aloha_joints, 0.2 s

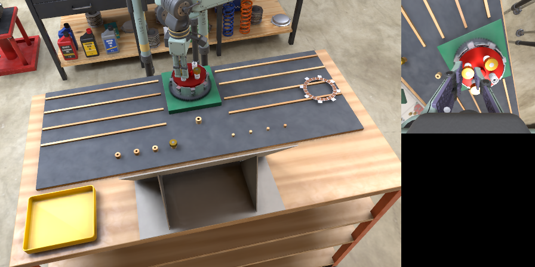R joints -68 114 63 123 55 97 -132, 558 -20 142, 0 0 -100, -93 37 0, 23. Torso joints 564. Base. Camera 1438 -110 926, -60 10 -79, 20 98 -3
[-1.186, 1.994, 1.098, 2.155, 0.952, 1.690, -2.303, 0.19, 0.564, 0.000, 0.000, 0.000]

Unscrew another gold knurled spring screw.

[-1.193, 2.006, 1.105, 2.156, 0.948, 1.675, -2.643, 0.31, 0.564, 0.000, 0.000, 0.000]
